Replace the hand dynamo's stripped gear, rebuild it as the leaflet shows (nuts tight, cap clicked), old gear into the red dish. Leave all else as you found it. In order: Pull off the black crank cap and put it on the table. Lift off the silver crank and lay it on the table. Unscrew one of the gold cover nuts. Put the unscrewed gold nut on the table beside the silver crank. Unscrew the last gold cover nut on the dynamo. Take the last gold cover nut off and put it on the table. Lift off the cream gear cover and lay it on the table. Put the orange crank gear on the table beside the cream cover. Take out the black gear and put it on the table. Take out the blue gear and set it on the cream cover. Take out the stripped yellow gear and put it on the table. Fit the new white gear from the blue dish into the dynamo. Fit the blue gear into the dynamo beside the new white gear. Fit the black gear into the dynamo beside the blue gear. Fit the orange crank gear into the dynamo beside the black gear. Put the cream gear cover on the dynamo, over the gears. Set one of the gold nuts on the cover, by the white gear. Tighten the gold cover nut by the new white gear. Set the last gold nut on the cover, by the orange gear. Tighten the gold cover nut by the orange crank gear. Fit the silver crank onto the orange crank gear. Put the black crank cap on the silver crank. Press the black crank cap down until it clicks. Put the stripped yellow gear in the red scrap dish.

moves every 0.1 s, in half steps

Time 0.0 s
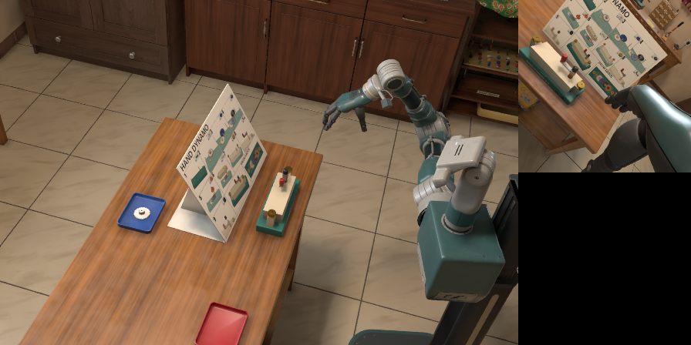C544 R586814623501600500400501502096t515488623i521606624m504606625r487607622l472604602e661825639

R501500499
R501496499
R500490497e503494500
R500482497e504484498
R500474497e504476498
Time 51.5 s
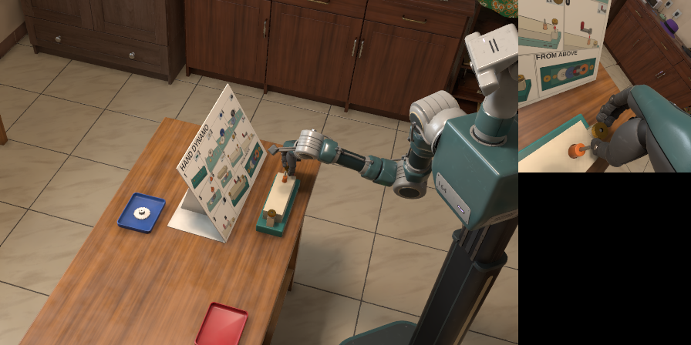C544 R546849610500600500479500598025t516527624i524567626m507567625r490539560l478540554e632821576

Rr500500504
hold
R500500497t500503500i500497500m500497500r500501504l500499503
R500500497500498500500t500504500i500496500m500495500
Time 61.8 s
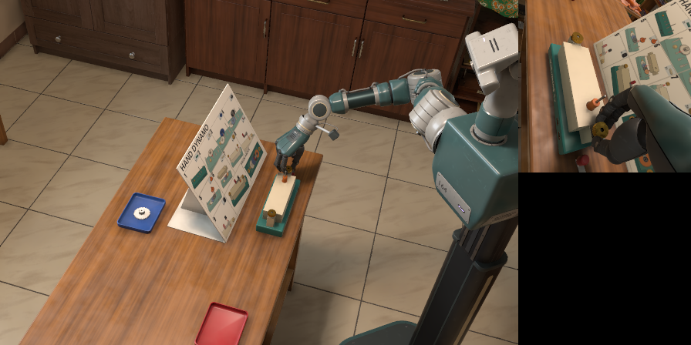C544 R545849611499600500418499443018t516530624i523564625m506562625r490542557l478542551e641775627

Rt498504499i500498499m500498499
R500498500500502500500t500501500i499500500m500499500r500500501e501514493
R500498500500518500500t501500500i499501500m500501500r500499501e519536477
R501498499500552500500t501499500i499502500m500502500e546578444
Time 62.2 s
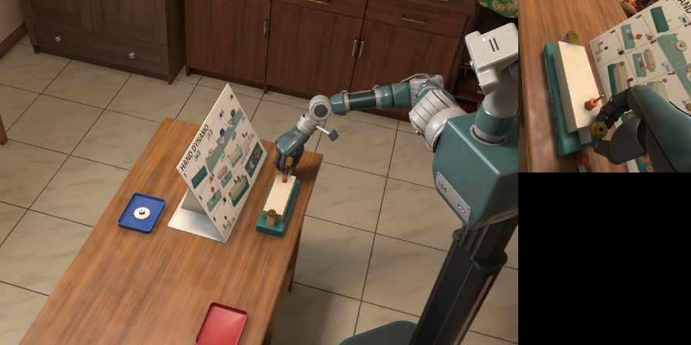C544 R545849611499600500413500451020t515529625i523566626m506563626r490541557l478542551e642778625

R503500497500582500500t500498500i500502500m500503500e555602417
R503500494500598500500t500498500i500502500e546606403
R501500496500602500500
R500500497500604500500m500502500r500500501l500499501
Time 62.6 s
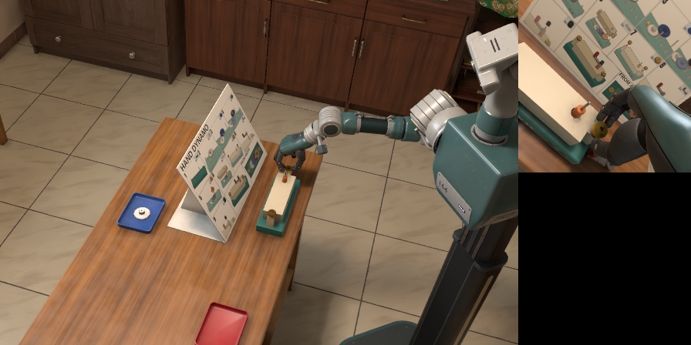C544 R546849611500600500400500509024t515527624i523568626m506566626r490541557l478542551e651799606

R500500497500606500500r500499504e474598381
R498500496501608501500l501498505
R498500496500608500500t500499500l501499504e433566405
R500500494500608500500r500501504e420544439
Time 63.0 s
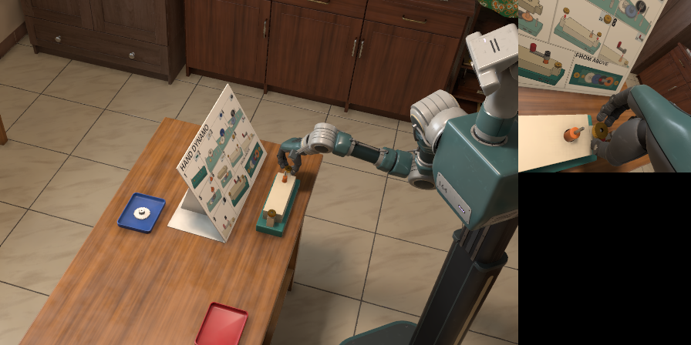C544 R545849610499600499442500582026t515527624i523568626m506567626r490540561l479540555e643817582

R500500497501602499500l501499503e420526469
R501500499501566499500r500500504
R500498500l500499503
hold
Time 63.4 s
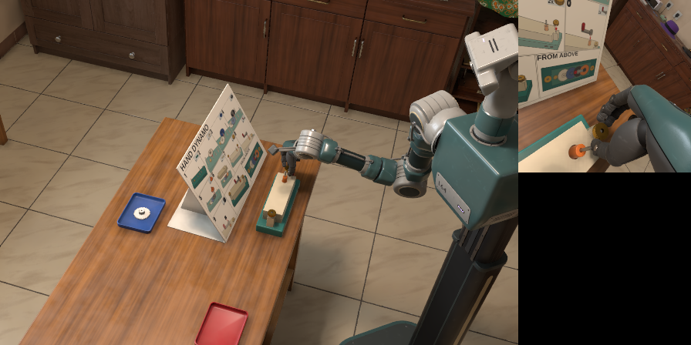C544 R545849610500600500478500598026t515526624i523568626m506567626r490540565l479539559e632820577

hold
Rt500505500i500494500m500494500
R501500499500498500500
R503500497500496500500t500505500i500494500m500494500
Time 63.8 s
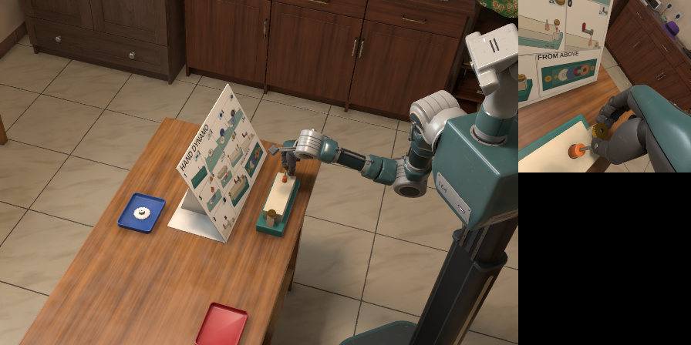C544 R545849610500600500477500597020t515528625i523564626m506563626r490540566l479539559e632820577

R503500497500490500500t500503499i500499499m500499499
R501500499500456500500t500507498i500497498m500498498r500500499l500501499e543480542
R503500500501418499500t500511497i499494498m500495497r500500497l501500497
R503498500501396499500l501501497
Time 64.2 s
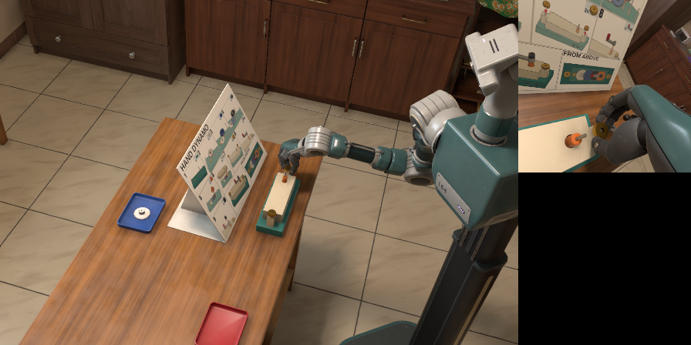C544 R545849610500600500449500586019t516530624i524563625m506563625r490540565l479539558e640816585

R503498500500392500500t500511497r500500497e572414613
R501498499500392500500i499494498r500500497l501500498
R501498499500394500500m500495498l500500498
R500498500500400500500i499493498r500500497l500500498
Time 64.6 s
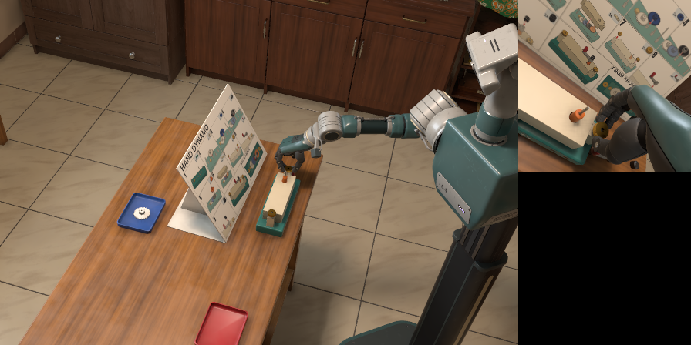C544 R546849610501600501403501526018t516531624i524564625m506563625r490540561l479539555e651796609

R500498500499408501500
R501498499499416501500r500501497l500501498
R500500500500422500500e444410560
R499500501503426500500e458482519
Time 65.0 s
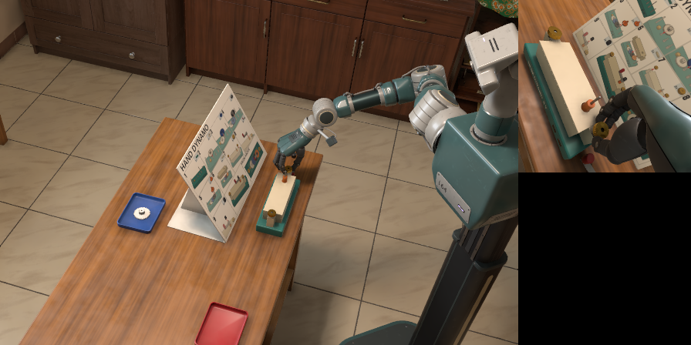C544 R546849611500600501409500459018t516531624i524564625m506563625r490541558l479541552e643772627

R499498499501446501500r499501498l500501499e477524495
R499498499499472501500
hold
hold
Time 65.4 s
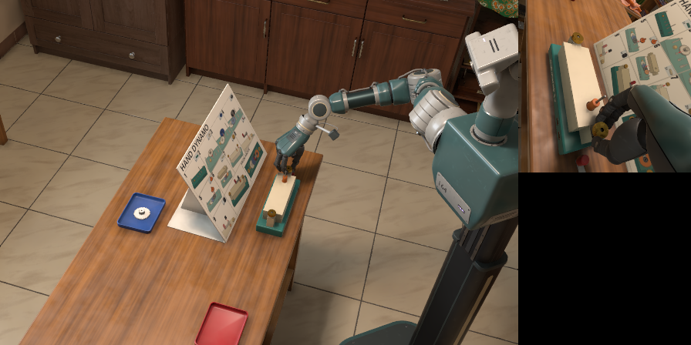C544 R545849611499600500418499442018t516530624i524563625m506563625r490542556l478541552e640774627

Rt500510497i499494498r500501499l500500499
R500498500500502500500t500505499i500497499m500498499r500501500e501512493
R500498500500508500500t500499500i500501500m500501500r500499500l500500501e511524485
R501498499500540500500r500499500l500500501e535556462
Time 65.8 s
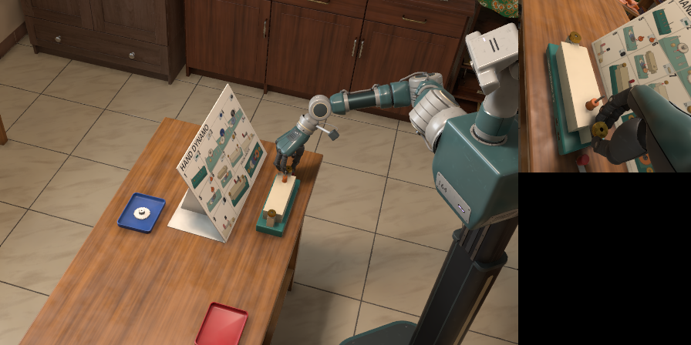C544 R545849611499600500415500447020t516529624i524565626m506564625r490542556l478541551e642777625

R503498497500572500500t500498500i499501500m500502500e554594427
R504500496500592500500t500498500i500502500m500503500e552608406
R503500497500600500500
R500500497500604500500
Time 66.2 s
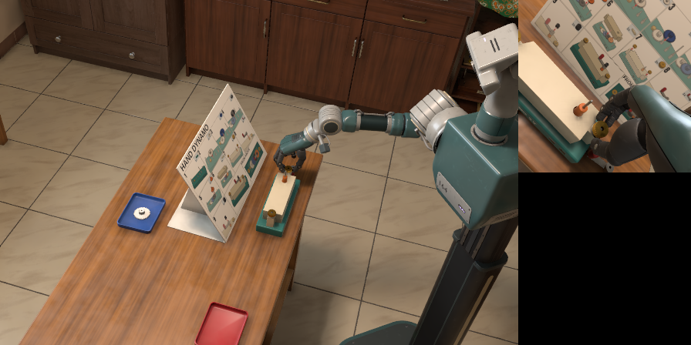C544 R546849611500600500401500511025t516527624i524567626m506567625r490541556l478541552e651796608

R499500499501606501500
R499500499501608501500e459592383
R500500497500608500500r500500503l501500501e438576393
R500500497500608500500t499499500r500499504l501498505e423554424
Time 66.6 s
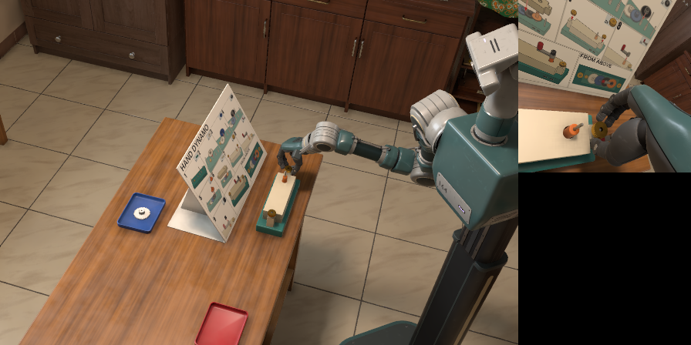C544 R546849610499600499429500571025t516527624i524567626m506567625r490541557l478541552e645816584

R499500499501608499500m500501500r500501505e415532457
R499500499501580499500r500499505l500499502e430516481
R500498500501538499500r500499504l500500502
R503500500r500499503
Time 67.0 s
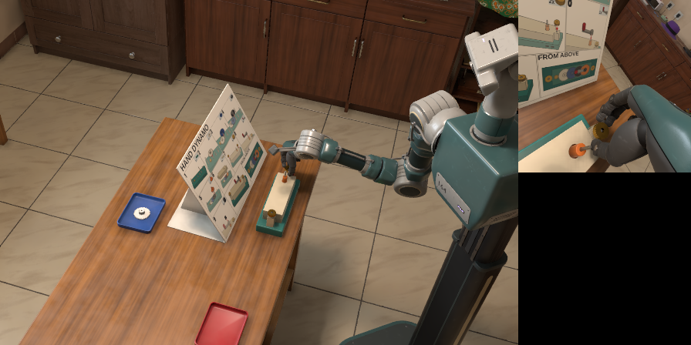C544 R545849610499600500478500597026t515526624i524567626m506567625r490540564l478540557e632820577

Rr500500502
Rt500501500i500498500r500500502l501499503
Rt500505500i500494500m500496500
hold
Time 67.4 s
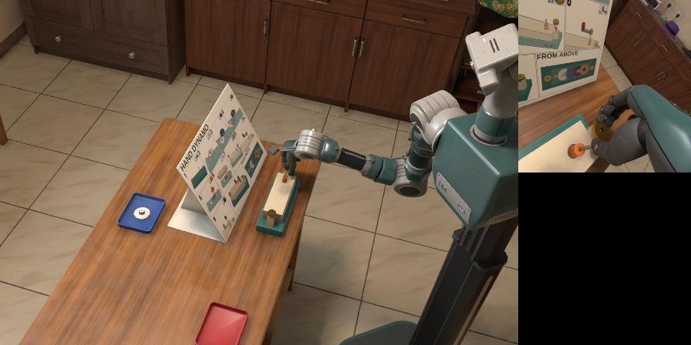C544 R545849610500600500477500597022t515528624i524564626m506566625r490540566l479539560e632820577

R501500499500498500500t500505500m500496500
R501500499500496500500t500501499m500501500
R503498500500470500500t500505498i499495498m500499499r500500499l500501499
R503500500501430499500t501509498i498493498m500497499r500500497l501500498e563466564
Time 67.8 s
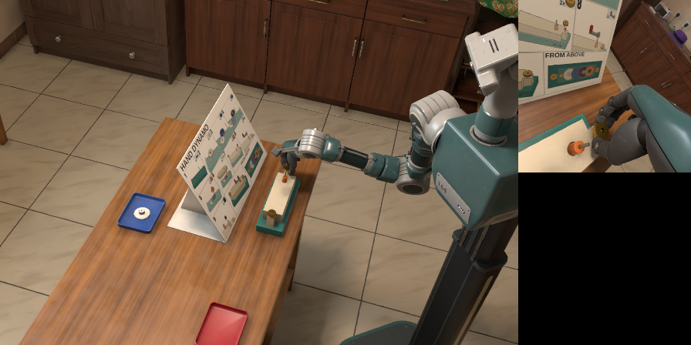C544 R545849610500600500469500595020t515529624i524563626m506565625r490540566l479539560e634819579

R504498501501402499500t501512497i498493498m500495498l501500497
R504498501500394500500r500500497l501500497
R503498500500392500500i499493498m500497499r500500497e563400618
R503498500501392501500i499492498r500500497l501500497
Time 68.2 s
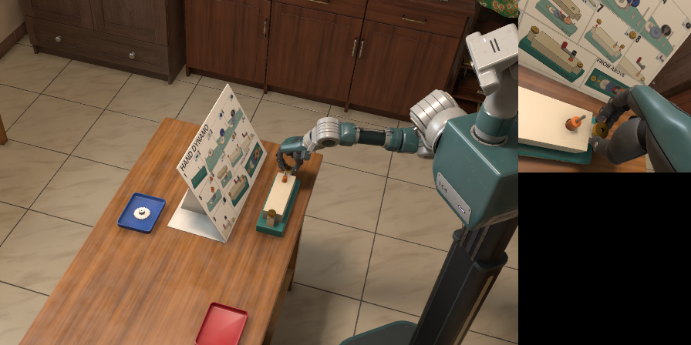C544 R546849610501600500414500551017t516531624i524563626m506563624r490540562l479539556e649805600

R501498501501396501500t499510497r500500497
R501498501500406500500
R500498500500414500500r500501497l500501498e457370599
R500498500500420500500e445392574
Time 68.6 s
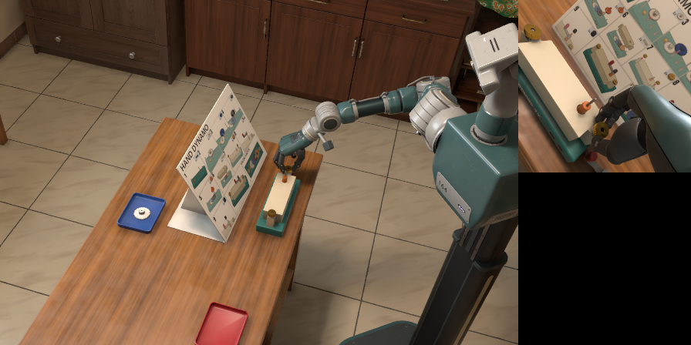C544 R546849611500600501403500477017t516531624i524563626m506563625r490540559l479540553e647778623

R500498503500424500500e453452536
R499498501500434500500t498509497r500501498l500501499e470510503
R500498500500460500500
R500498500
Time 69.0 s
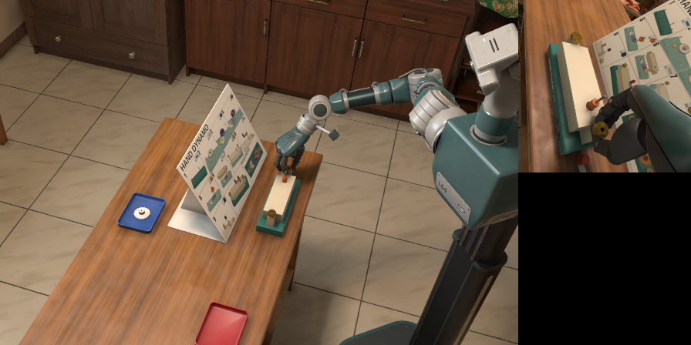C544 R546849611500600500418500443017t516531624i524563626m506563625r490541557l479541552e641774627

Rr499501499l500501499
hold
Rt499506498i499495498m500497499r500501500
Rt500501500i500499500m500499500r501500500l500499500e504514493
R500498500501512501500t500499500i500501500m500501500l500499501e515532481
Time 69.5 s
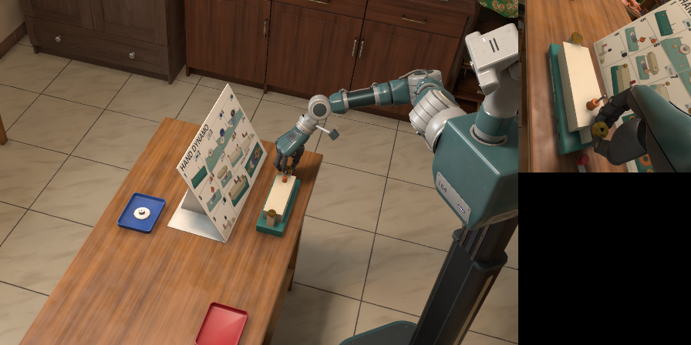C544 R545849611500600500418500443018t516530624i524564626m506564625r490542556l478541551e641775626

R501498499499546501500t500499500i500501500m500502500r500499500e542570452
R503498497499580501500t500498500i500502500m500502500e556600421
R503500497500598500500t500498500m500503500e549608403
R500498497500602500500i499501500
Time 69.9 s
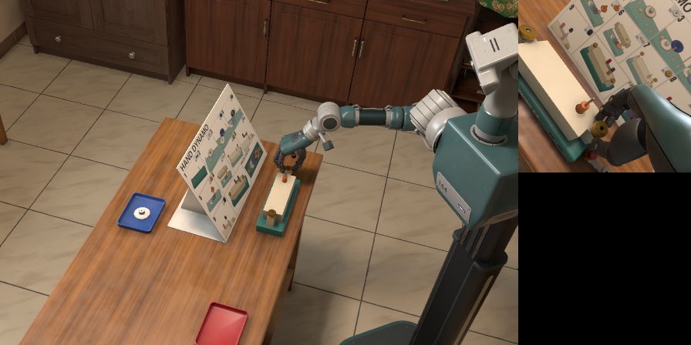C544 R546849611500600500400500497024t516528624i525567626m506567625r490541556l478541552e651792612

R500500497500604500500m500501500
R500502497500604500500i499500499m500499500e479598385
R500500497500604500500
R500500497500604500500e437568409
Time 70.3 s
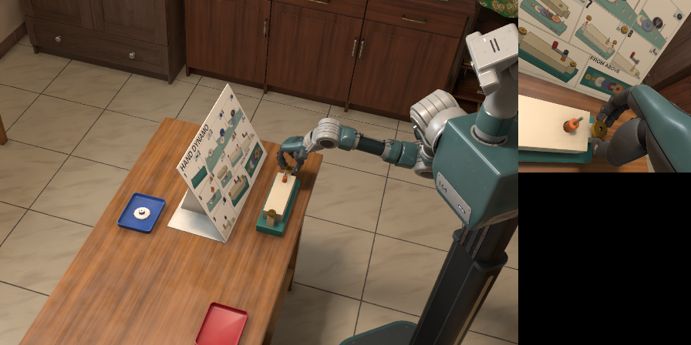C544 R546849610499600499425500566024t516528624i523567626m506566625r490541556l478541552e648813588

R498500496501604499500r500500501e425548431
R499500499501598499500i500502500r500500503l501500502e421528465
R499500499501564499500i500501500m500501500r500499504l500500503
Rt500499500r500499506l500499503e476502505
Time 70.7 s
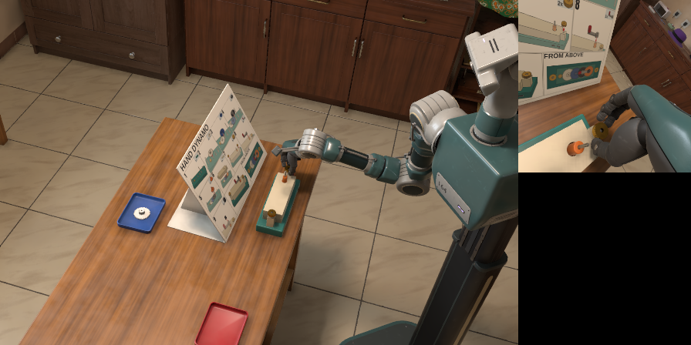C544 R545849610499600500472500596025t516527624i523568626m506567625r491540560l478541554e634820578

Rl501498503
R503498500i500499500r499501503l501498503
Rt500501501i500497500m500498501r499500503l501500504
Rt500503501i500495500m500496501
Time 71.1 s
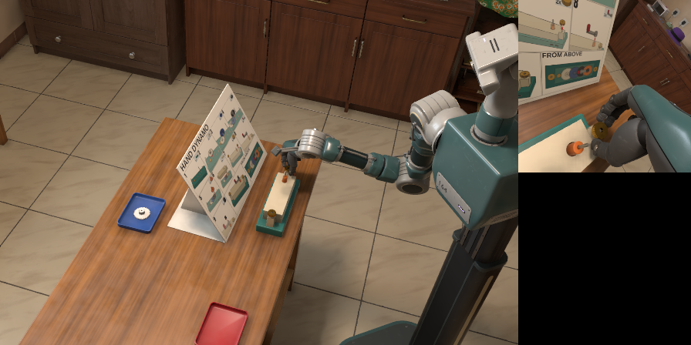C544 R546849610500600500471500596024t515527624i523566626m506566626r490540565l479539558e634819579

R501498499500498500500t500504500i500495500m500495500r500500502
Rt500506500i500495500m500495500l500500501
R501500499500490500500t500504499i500498499m500498499
R501500499500456500500t500509497i499496498m500497498r500500497l500500498
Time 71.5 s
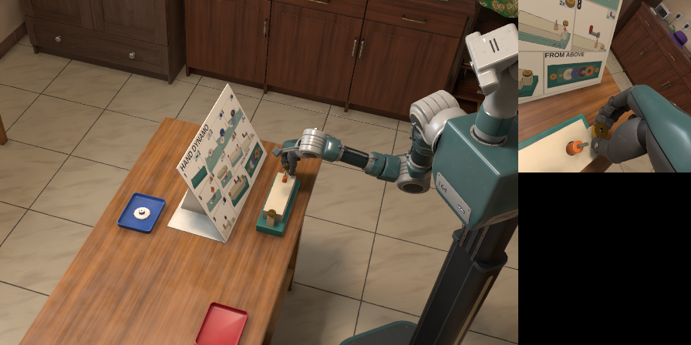C544 R545849610500600500465500594019t515529625i524564626m506563626r490540566l479539560e634819580

R501500499500420500500t501510497i499496498
R503498500501400501500t500507498r500500497l501500497e579430600
R503498500501396501500t499508498r500500497l501501497
R503498500500396500500t499509498i499495499m500497499
